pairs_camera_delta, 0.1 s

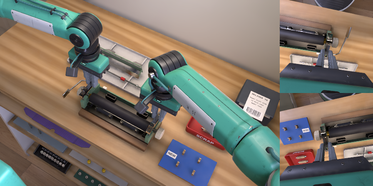R 54 66 834, -6 59 80, -86 -44 26, 12. L -150 -36 895, -5 59 81, -86 -43 26, 12. Base. Camera 812, 5 -58 -81

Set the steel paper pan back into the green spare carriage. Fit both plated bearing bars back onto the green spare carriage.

R: position x=+1 y=+3 z=+5 rotation rx=+0.0 ry=-0.4 rz=-0.4 grip=-12 | L: position x=+0 y=+2 z=+6 grip=-12 | base forward=+0 left=+0 turn_left=+0.0
